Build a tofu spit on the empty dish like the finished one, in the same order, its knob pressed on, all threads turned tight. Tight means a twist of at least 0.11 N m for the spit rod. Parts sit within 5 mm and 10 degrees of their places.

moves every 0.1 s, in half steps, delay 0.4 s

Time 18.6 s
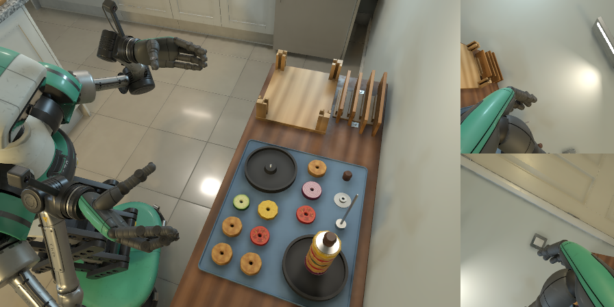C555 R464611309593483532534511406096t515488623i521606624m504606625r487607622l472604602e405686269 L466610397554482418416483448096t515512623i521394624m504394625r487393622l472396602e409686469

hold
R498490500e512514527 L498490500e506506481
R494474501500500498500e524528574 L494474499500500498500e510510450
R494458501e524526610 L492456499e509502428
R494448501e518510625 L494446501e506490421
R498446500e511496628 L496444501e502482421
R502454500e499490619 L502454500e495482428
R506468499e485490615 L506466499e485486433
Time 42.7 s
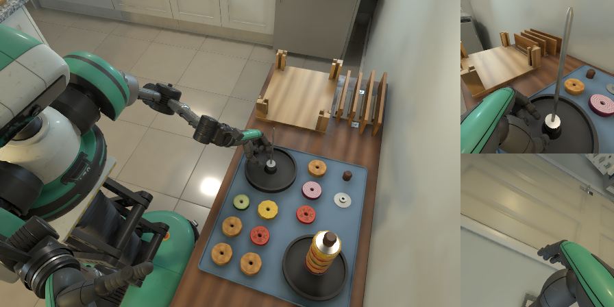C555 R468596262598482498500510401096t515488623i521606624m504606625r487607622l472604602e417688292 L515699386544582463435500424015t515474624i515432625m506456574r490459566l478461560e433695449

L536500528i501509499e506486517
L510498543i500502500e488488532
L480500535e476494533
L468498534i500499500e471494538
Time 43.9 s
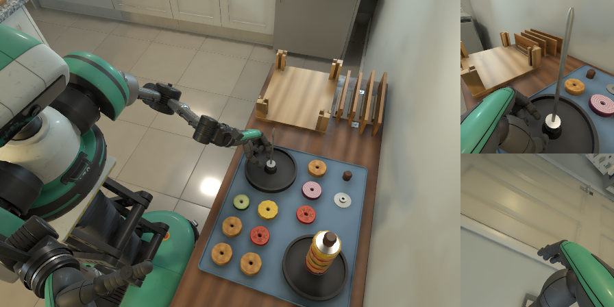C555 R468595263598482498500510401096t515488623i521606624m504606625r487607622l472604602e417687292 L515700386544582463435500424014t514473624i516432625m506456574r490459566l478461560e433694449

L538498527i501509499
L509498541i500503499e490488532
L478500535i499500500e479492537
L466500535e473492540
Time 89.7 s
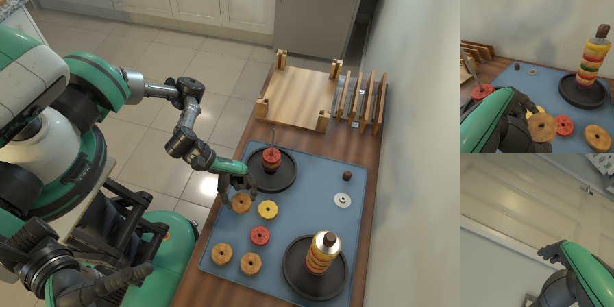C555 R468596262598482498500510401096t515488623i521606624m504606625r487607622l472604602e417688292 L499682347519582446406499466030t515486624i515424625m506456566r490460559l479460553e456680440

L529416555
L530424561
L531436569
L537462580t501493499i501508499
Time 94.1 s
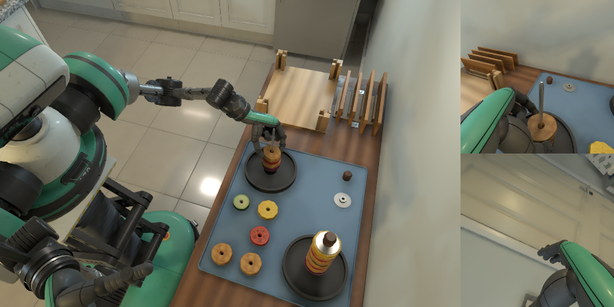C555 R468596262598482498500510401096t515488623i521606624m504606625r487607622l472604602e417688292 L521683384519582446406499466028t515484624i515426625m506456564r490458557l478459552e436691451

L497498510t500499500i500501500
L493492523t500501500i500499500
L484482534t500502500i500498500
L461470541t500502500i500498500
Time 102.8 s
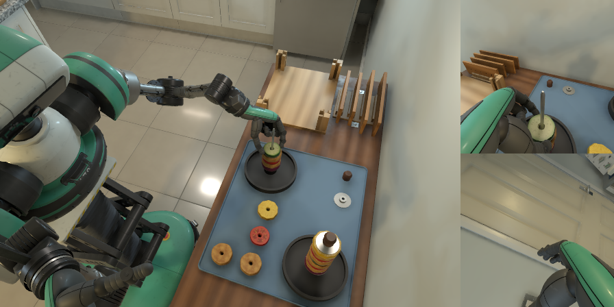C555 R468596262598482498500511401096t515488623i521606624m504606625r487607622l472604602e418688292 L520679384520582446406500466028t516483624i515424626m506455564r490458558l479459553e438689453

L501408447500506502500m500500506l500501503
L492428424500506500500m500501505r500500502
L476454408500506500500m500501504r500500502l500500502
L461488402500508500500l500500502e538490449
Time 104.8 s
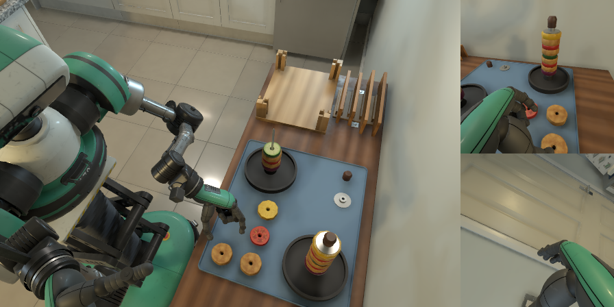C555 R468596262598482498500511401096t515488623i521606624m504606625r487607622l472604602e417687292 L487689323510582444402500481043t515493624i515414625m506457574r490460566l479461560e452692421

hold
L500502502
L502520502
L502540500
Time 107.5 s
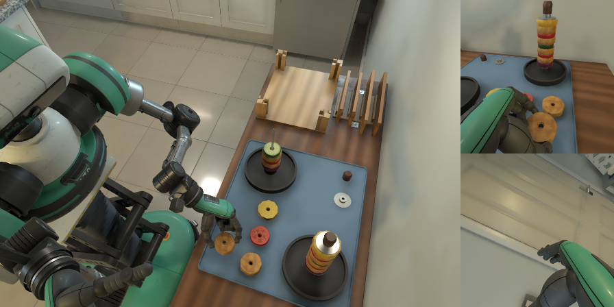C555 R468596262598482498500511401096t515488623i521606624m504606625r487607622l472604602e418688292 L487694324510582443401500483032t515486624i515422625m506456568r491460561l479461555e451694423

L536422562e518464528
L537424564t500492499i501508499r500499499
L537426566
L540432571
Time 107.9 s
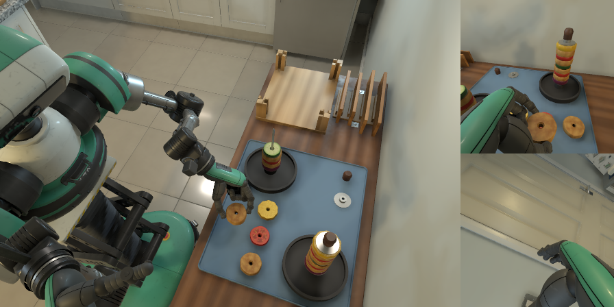C555 R468596262598482498500510401096t515488623i521606624m504606625r487607622l472604602e418688292 L496679338510582443401500483031t515485624i515422625m506456565r490459559l479460553e455687432

L542440575
L543448579
L545456583
L548470587502498500500
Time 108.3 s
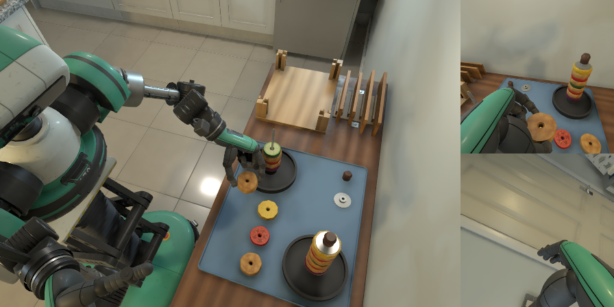C555 R468596262598482498500510401096t515488623i521606624m504606625r487607622l472604602e417688292 L503663351510582443401500483030t515485624i515423625m506455565r490458558l479459552e458680438

L547482585
L539494569
L529502549
L513504524
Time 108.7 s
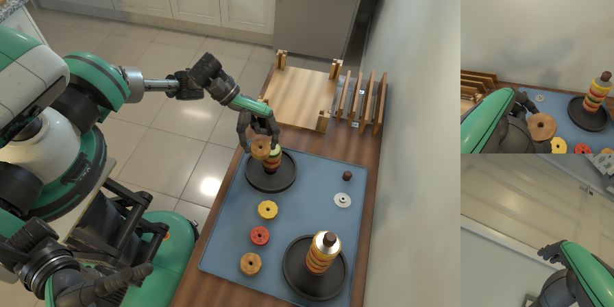C555 R468596262598482498500510401096t515488623i521606624m504606625r487607622l472604602e417688292 L512652368509582443401500483030t515484624i515424625m506455565r490458558l479459552e457674446

hold
L500500500
hold
hold
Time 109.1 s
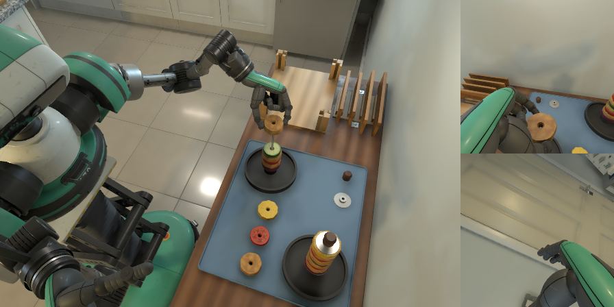C555 R468596262598482498500510401096t515488623i521606624m504606625r487607622l472604602e417688292 L520650383510582443402500483029t515484624i515424625m506455565r490458558l479459552e454672452

hold
hold
L498500498
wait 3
L500512500
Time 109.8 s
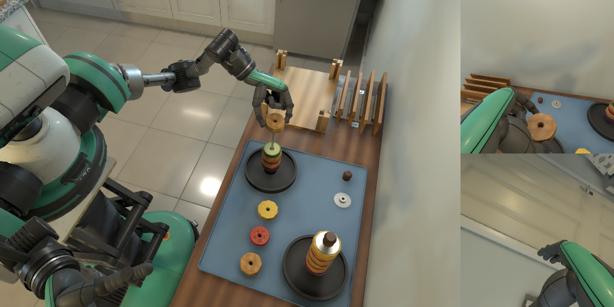C555 R468596262598482498500510401096t515488623i521606624m504606625r487607622l472604602e418688292 L521650384510582444402500482029t515484624i515424625m506455565r490458558l479459552e453672453

L498526500
L498540500
L498552500
L500576500
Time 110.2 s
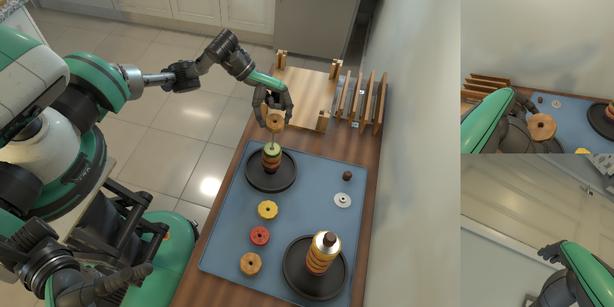C555 R468596262598482498500510401096t515488623i521606624m504606625r487607622l472604602e418688292 L521650384510582444402500482029t515484624i515424625m506455565r490458558l479459552e453673453

L500592500
L500582500
L498556500
L498528500
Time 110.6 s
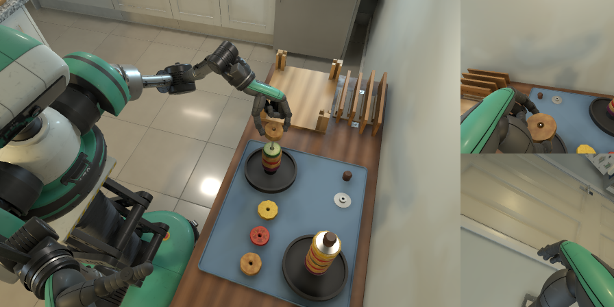C555 R468596262598482498500510401096t515488623i521606624m504606625r487607622l472604602e418688292 L521660384510582444402500482029t515484624i515424625m506455565r490458558l479459552e449676454

hold
hold
L501500504t500495500i500505500
L499498510t500498500i500502500
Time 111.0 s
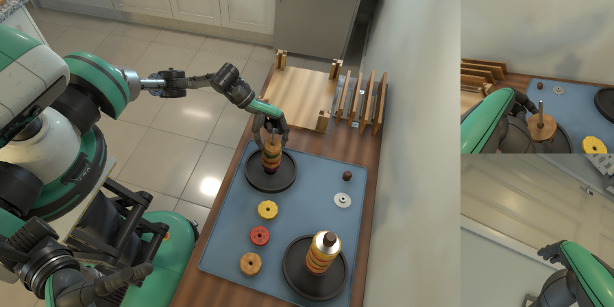C555 R468596262598482498500510401096t515488623i521606624m504606625r487607622l472604602e418688292 L521675384510582444402500482029t515484624i515424625m506455565r490458558l479459552e441683457

L495490523t500501500i500499500
L494476533t500501500
L499450524t500502500i500498500
L508428501502502502500t500505500i500494500m500501503r500500502l500500502
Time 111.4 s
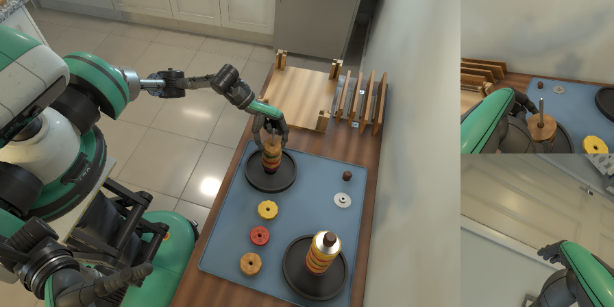C555 R468596262598482498500510401096t515488623i521606624m504606625r487607622l472604602e417688292 L521676384510582444402500482029t515484624i515424625m506455565r490458558l479459552e440684457

L519418463506502501500t500507500i500492500m500501505r500500504l501502503
L526422434508500501500i500493500m500500506r500501503l501503503
L525436414508498501500m500500506r500500502l500502503
L520452407506500501500r500500502
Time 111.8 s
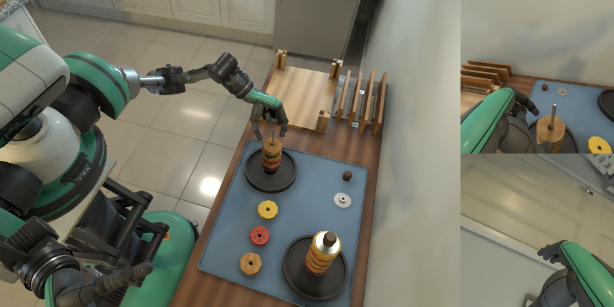C555 R468596263598482498500510401096t515488623i521606624m504606625r487607622l472604602e418688292 L520669389510582444402500482032t515486624i515422625m506456565r490458558l479459552e439682459

L509488402508500499500r500500502l500500502
L500528405508500499500m500500501r500500502
L489560415508500501500r500500502l501500501
L482576426506500501500r500500502l500499501
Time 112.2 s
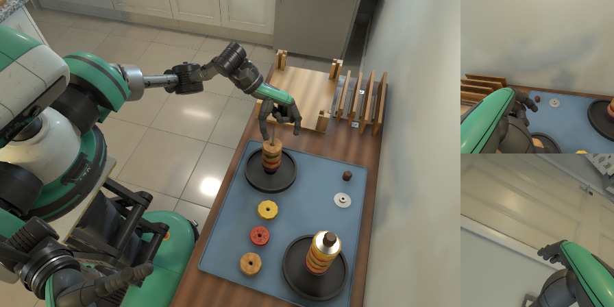C555 R468596262598482498500511401096t515488623i521606624m504606625r487607622l472604602e418688292 L525654375508585448402499483041t515492624i515414625m506456573r490459562l479462557e457672449

L475584433506500499500
L471584435504500499500r500501501l500499501
L465582436504500501500r500501501e489530475
L459580437
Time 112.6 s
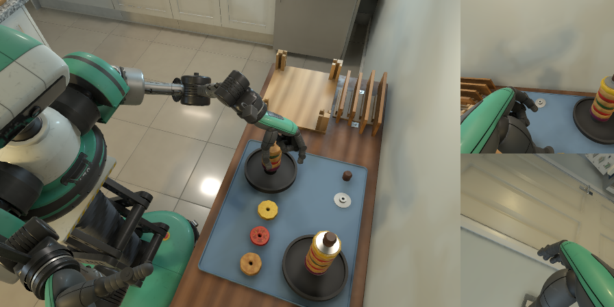C555 R468596262598482498500511401096t515488623i521606624m504606625r487607622l472604602e418688292 L525661356508588454402499483042t515492624i515414625m506456574r490459564l479462558e464671435

L456580439502500500500
L454576441502500500500
L462558455
L472540469
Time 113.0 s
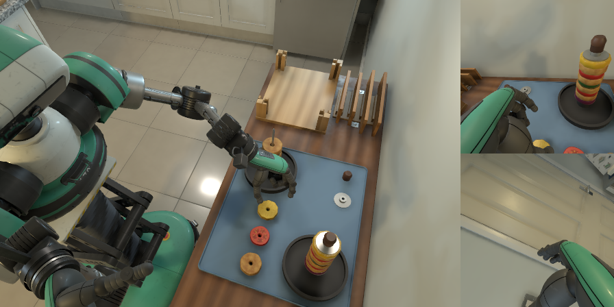C555 R468596262598482498500511401096t515488623i521606624m504606625r487607622l472604602e418687292 L519679342507590457401500483042t515492624i515414625m506456574r490460566l479461559e462678428

L486520486
L495508495
hold
hold
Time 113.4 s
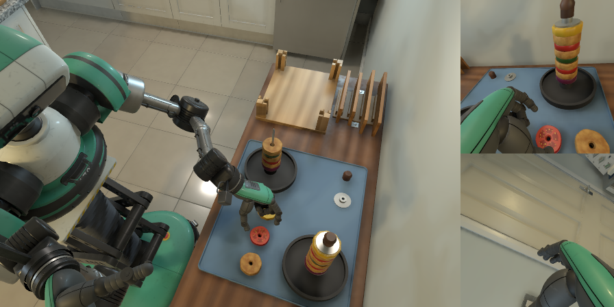C555 R468596262598482498500511401096t515488623i521606624m504606625r487607622l472604602e417688292 L510693331507590458402500483042t515492624i515414625m506456574r490460566l479461559e459685423

hold
hold
hold
L500498502
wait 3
L500522498
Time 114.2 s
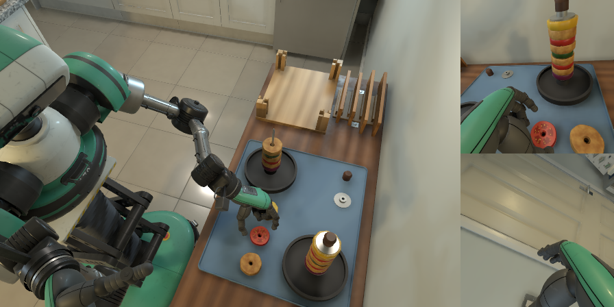C555 R468596262598482498500510401096t515488623i521606624m504606625r487607622l472604602e417688292 L509695330507590458402500483042t515492624i515414625m506456574r490460566l479461559e458686422

L500542498
L500550500
L500542500e491506511
L498524500
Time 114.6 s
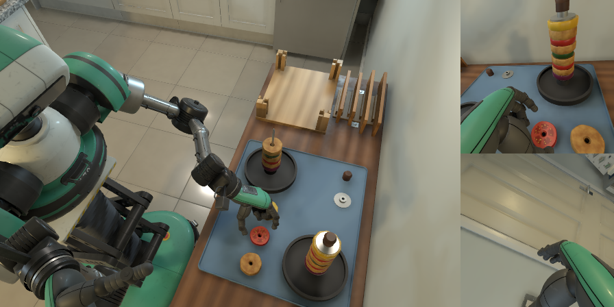C555 R468596262598482498500510401096t515488623i521606624m504606625r487607622l472604602e417688292 L509695330507590458402500483042t515492624i515414625m506456574r490460566l479461559e458686422

L498508500
hold
hold
Lt500496500i500503500
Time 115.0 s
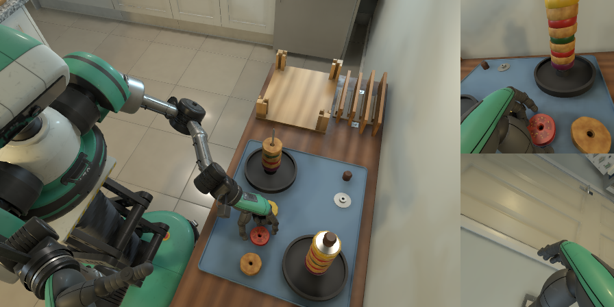C555 R468596262598482498500510401096t515488623i521606624m504606625r487607622l472604602e417687292 L509705330507590458402500483042t515492624i515414625m506456574r490460566l479461559e455688423

Lt500494500i500505500
Li500505500
Lt500496500i500505500
Lt500496500i500505500
Lt500501500i500501500
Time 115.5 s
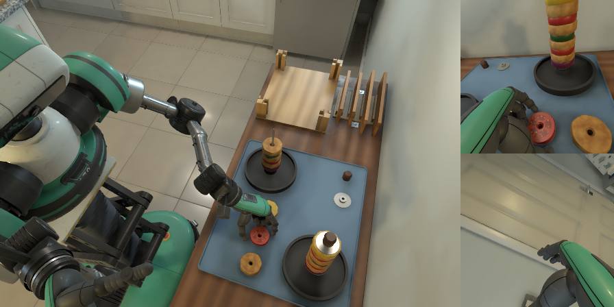C555 R468596262598482498500510401096t515488623i521606624m504606625r487607622l472604602e417688292 L509705330507590458402500483039t515490624i515416625m506456574r490460566l479461559e455688424

Lt500497500i500504500m500500499r500500499
Lt500493500i501507500m500500497r500500497l500500497
L500496500l501500497
L500478502t500491499i500508499m500500497r500500497
L501456508i500508499m500500497r500500497l501499498
L505434522m500500497r500500497l500500498
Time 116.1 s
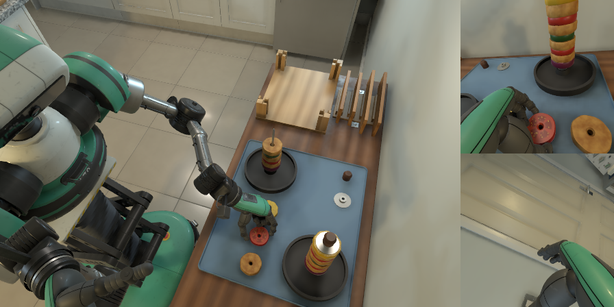C555 R468596262598482498500510401096t515488623i521606624m504606625r487607622l472604602e417688292 L509705330507590458402500483033t515487624i515421625m506456574r490460566l479461559e455688424

L507420537m500500497r500500497l500500498
L508414549m500500497r500499498l500500498
L509414555
L512414559m500499498r499499499l500499499e520464530
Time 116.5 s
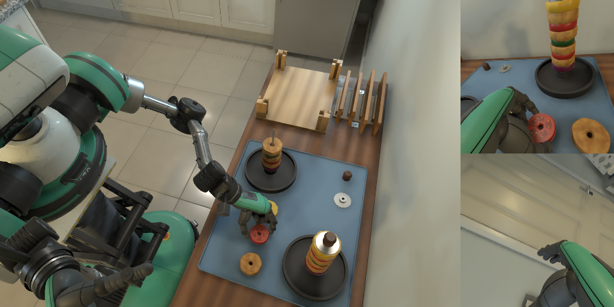C555 R468596262598482498500511401096t515488623i521606624m504606625r487607622l472604602e417688292 L509701331507590458402500483030t515485624i515422626m506456570r490460562l479460556e456687424

L510414557e520460528
L510414557i501507499r500499499l500499499
L512412559
L514416561
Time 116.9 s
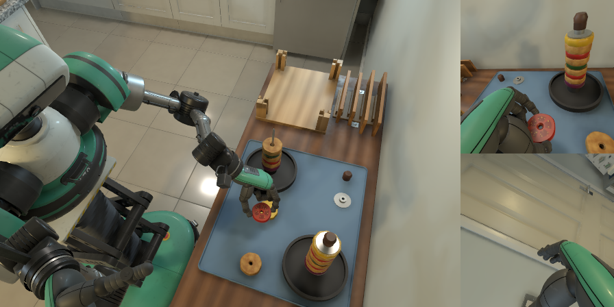C555 R468596262598482498500510401096t515488623i521606624m504606625r487607622l472604602e417688292 L511684340508590458402500482029t515484624i515423625m506456566r491459559l479460553e459682428

L514418563
L517424568
L522436574e501456542
L525466583e485462569
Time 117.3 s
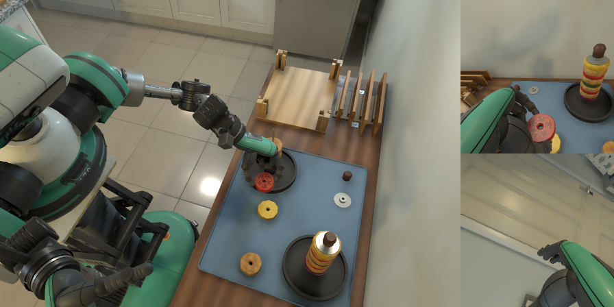C555 R468596262598482498500510401096t515488623i521606624m504606625r487607622l472604602e417688292 L513666352507590458402500483029t515484624i515424625m506455565r490458558l478459552e463675433

L524494590e469480575
L518508576
L513508553t501492499i501507499r499499499
L505504526
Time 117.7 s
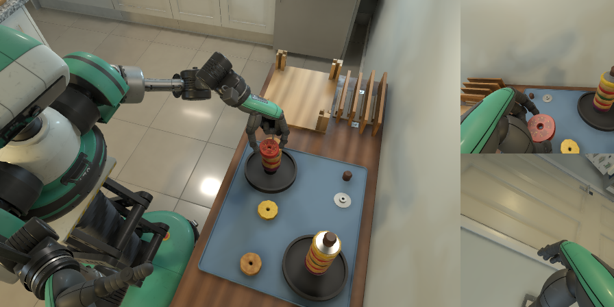C555 R468596262598482498500511401096t515488623i521606624m504606625r487607622l472604602e417688292 L517650367507590458401500483029t515483624i515424625m506455565r490458558l478459552e464667439

L501500506502500500500
hold
L500500500
L500502500
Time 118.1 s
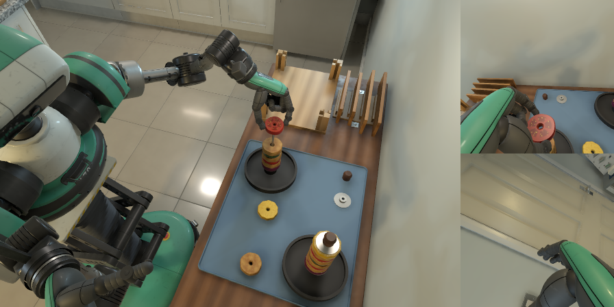C555 R468596263598482498500510401096t515488623i521606624m504606625r487607622l472604602e417688292 L521650382507590458401500483028t515483624i515424625m506455565r490458558l478459552e458665452

L498512500
L498522500
L498532502
L498540500
